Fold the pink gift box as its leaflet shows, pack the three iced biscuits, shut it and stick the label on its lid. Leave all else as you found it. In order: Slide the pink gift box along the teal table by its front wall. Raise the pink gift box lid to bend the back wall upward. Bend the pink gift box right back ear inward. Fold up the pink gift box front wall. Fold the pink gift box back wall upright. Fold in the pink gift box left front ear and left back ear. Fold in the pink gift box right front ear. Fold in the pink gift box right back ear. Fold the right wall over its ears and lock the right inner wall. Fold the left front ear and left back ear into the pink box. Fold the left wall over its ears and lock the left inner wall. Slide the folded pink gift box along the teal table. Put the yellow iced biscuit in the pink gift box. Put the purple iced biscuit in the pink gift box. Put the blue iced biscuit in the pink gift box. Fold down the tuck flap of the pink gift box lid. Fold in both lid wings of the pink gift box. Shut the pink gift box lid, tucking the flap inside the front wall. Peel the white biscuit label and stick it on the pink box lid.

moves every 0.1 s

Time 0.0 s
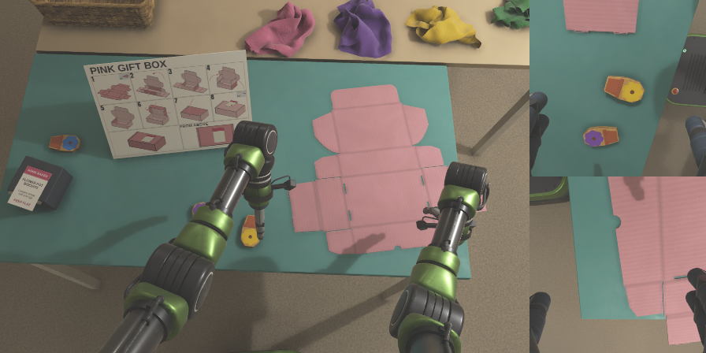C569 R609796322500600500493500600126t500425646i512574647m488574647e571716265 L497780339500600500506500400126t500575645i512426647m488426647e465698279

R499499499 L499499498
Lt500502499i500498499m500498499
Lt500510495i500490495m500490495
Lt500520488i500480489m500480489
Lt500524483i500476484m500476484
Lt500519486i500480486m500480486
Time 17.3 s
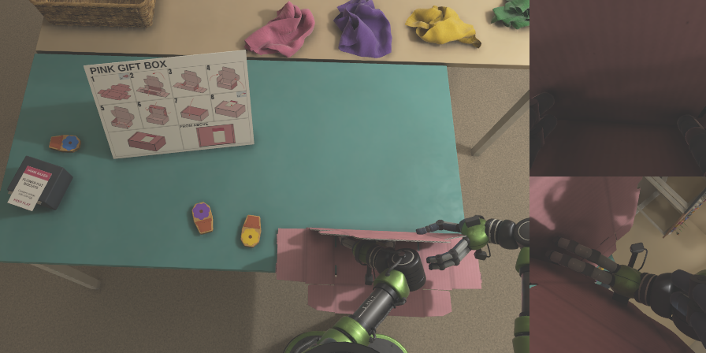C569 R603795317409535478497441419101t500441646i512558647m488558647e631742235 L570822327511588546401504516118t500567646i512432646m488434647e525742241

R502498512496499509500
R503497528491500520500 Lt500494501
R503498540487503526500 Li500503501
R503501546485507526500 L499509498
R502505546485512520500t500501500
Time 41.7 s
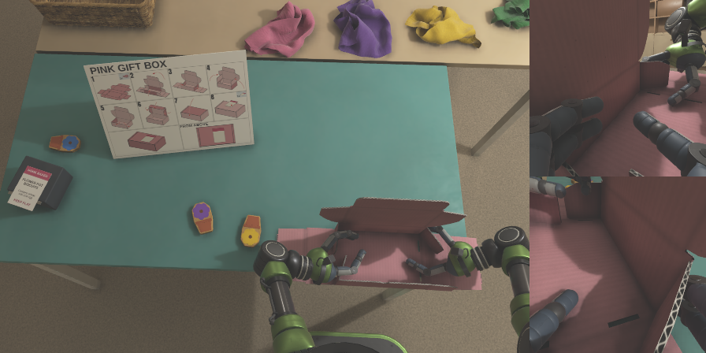C569 R604820323418541539534480592081t500453646i512551647m488550646e637739254 L560807320585517550547519414029t500524645i512478646m488478647e519742241

Rt500496500 L504505498502498498500
L502505498
Rt500497500i500496500m500497500
hold
Lt500500501
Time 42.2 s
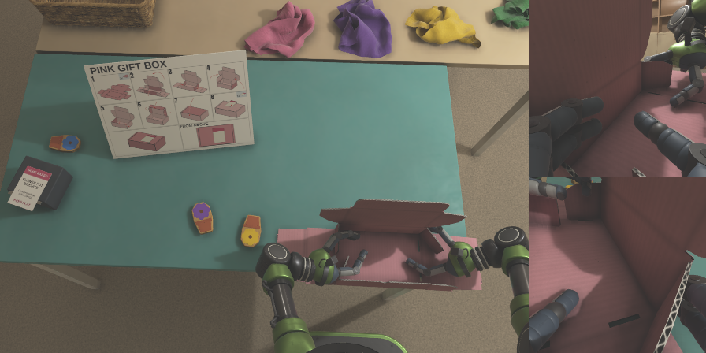C569 R604820323418541539534480592080t500453646i512550646m488550646e637739254 L561808320584517551548519415029t500524645i512478646m488478646e519742240

hold
Lm500499501
R500504499
R512499497501501498500t500496500i500498500m500499500 L501506499t500499500
R527492494500502498500t500494500i500501500m500502500 L501507499
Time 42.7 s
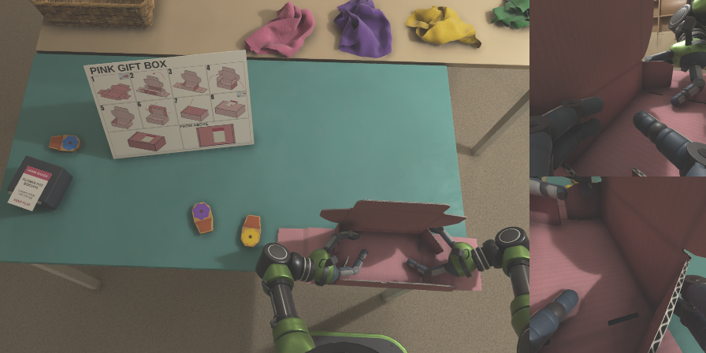C569 R606820322418542540534480592081t500452646i512550647m488550646e637739253 L561808320584517551548519415029t500523646i512478646m488478647e519742240

R541487492499500499500t500492500i500504500m500504500
R547485491498498501500i500504500m500505500
R550488488500499499500i500503500
R551491483503503495500
R548494474506507490500 Lm500501500
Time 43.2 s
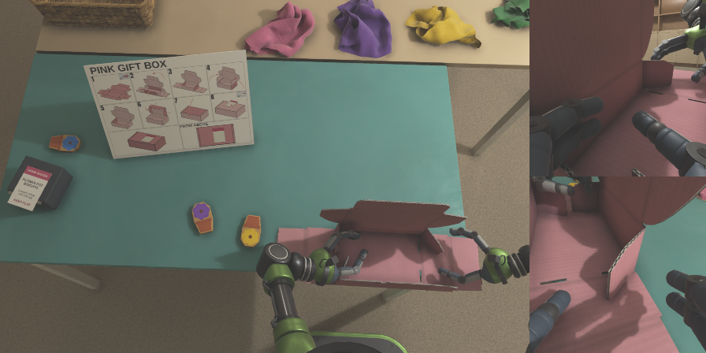C569 R627815317420544541534478591092t500445646i512554647m488554646e640740249 L561808320584518551548520415028t500523646i512478646m488477647e519742240

R541496465507510488500 L500506498t500501499
R525499460506510489500
R508500460504508492500
R490502470501503496500 Lt500501500
R477502482499498500500
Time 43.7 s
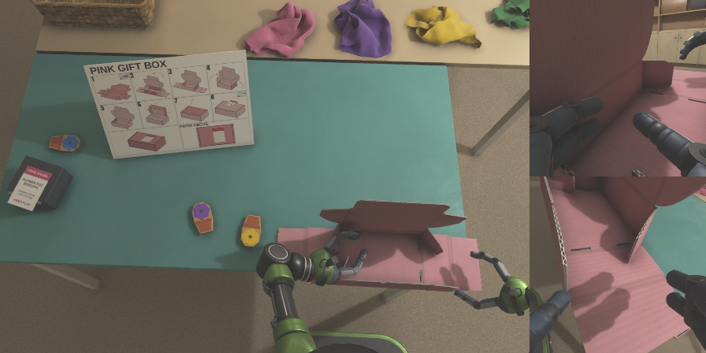C569 R633815302430550552540468586092t500445646i512554647m488554646e630742231 L561808320584517551548520415029t500523645i512478646m488478647e519742240

R472502499498494503500 L500507498
R472502512498491504500
R479502524497489504500
R485502529497489504500 Lt500500501
R492501525498492503500
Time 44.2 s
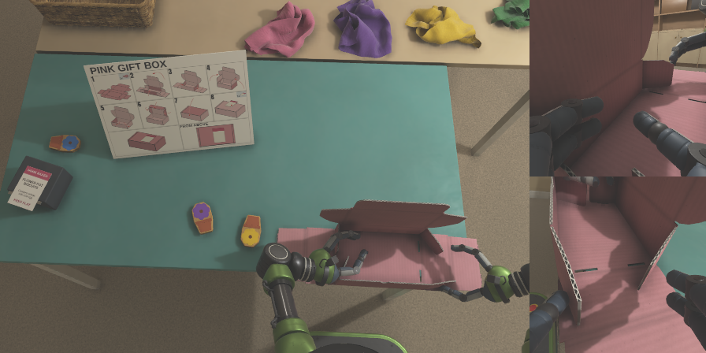C569 R624816308421547540530473592093t500444646i512554647m488554646e633742236 L561808320584518551548520415029t500524645i512478646m488478647e519742240

R496500515499495501500 Lm500501499
hold
hold
R499500500
Rt500502500
hold
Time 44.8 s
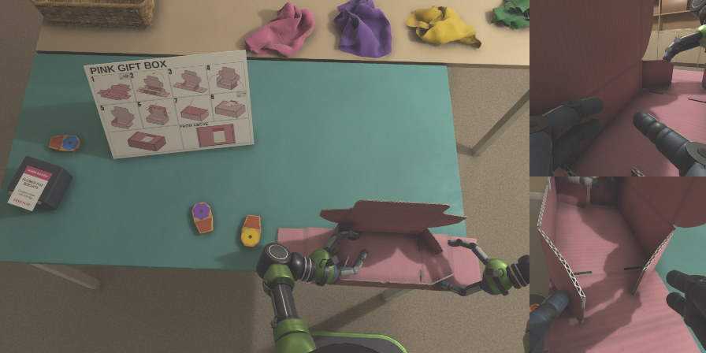C569 R623816310420547537527473593093t500444645i512554647m488554646e636741241 L561808320584518551548520415029t500523646i512478646m488478646e519742240

hold
R499501502t500502500 Lt500500499m500500501
hold
hold
Rt500502500
Lt500501500
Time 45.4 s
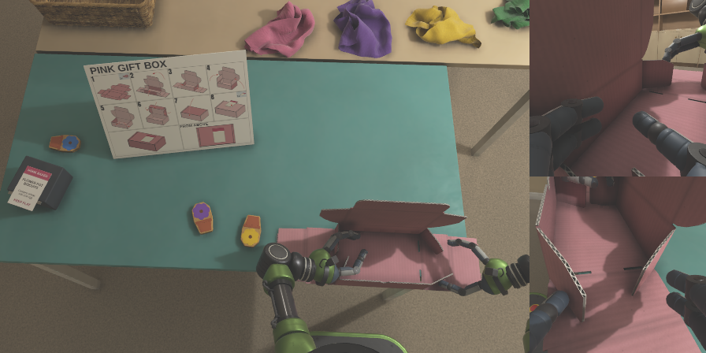C569 R623816310420547537527473593093t500444645i512554647m488554646e636741241 L561808320584518552548520415028t500523645i512478646m488477647e519742240

Rt500503500 Lm500501500
L500506498503501497500
L500507499505502497500
Rt500502501 L500507500506502496500
L500507499505502496500
L500507499t500500501
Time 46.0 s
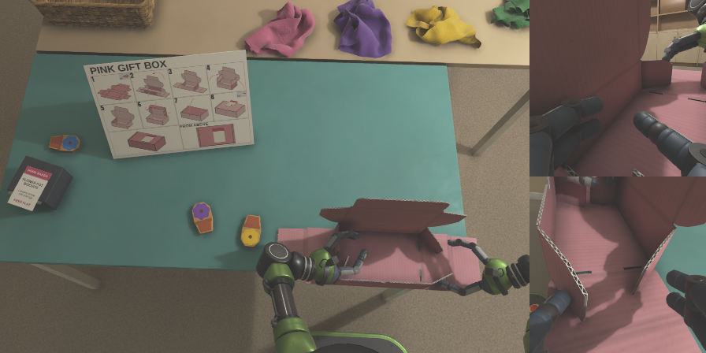C569 R623816310420547537527473592092t500445646i512554647m488554646e636741241 L562808320584517551547521415029t500524645i512478646m488478647e519742240

R499500501
L499506499
Rt500501500
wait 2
L500506500506502496500
L500506500508502496500
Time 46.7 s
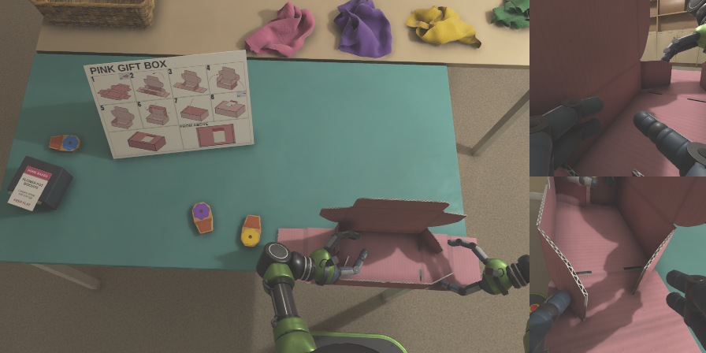C569 R623816310420547537527473592092t500445646i512554647m488554646e636741241 L562808320585517551547522415029t500524646i512478646m488478647e519742240

Rt500501500 L500506501510503497500t500499499m500501499
hold
hold
L499506500m500501500
hold
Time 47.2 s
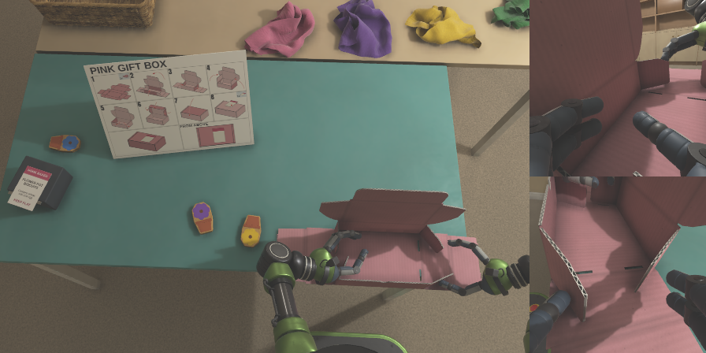C569 R623816310420547537527473592092t500445646i512554647m488554646e636741241 L562807320585516550546524415028t500523645i512478646m488478646e519742240

L499506500507502495500
Rt500500499
Rt500499500
Rt500500501
Rt500500501
hold
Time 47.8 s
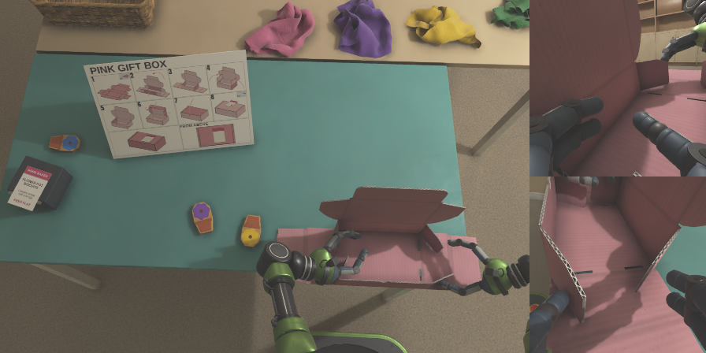C569 R623816310420547537527473592093t500444646i512554647m488554646e636741241 L562807320585516550546525415029t500523645i512478646m488478646e519742240

Rt500501500 L499505500t500500501
L499505500507501495500
hold
L498506500506500495500
Rt500501500
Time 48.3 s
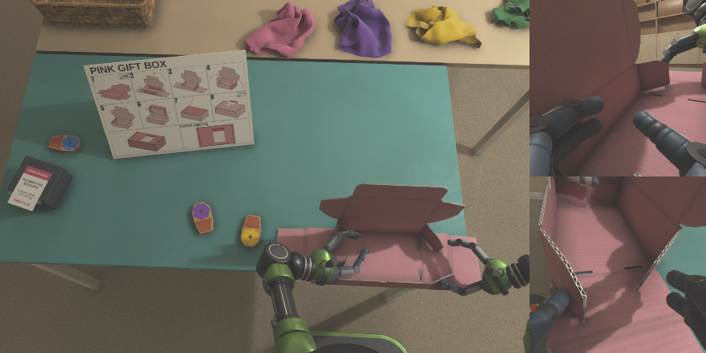C569 R623816310420547537527473593093t500444646i512554647m488554646e636741241 L562807320585514551547525415029t500524646i512478646m488478646e519742240

L499506500
hold
L499506499506502496500t500499499
hold
Rt500501499
Lm500501501
hold
L499506499505501496500
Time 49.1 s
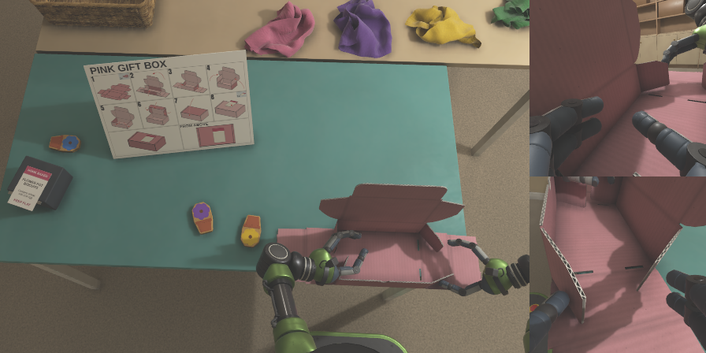C569 R623816310420547537527473592093t500444645i512554647m488554646e636741241 L562807320585514551547525415028t500523645i512478646m488477647e519742240

Rt500502501 L499505499503501495500t500501500
hold
Lm500502499
L499506498
hold
hold
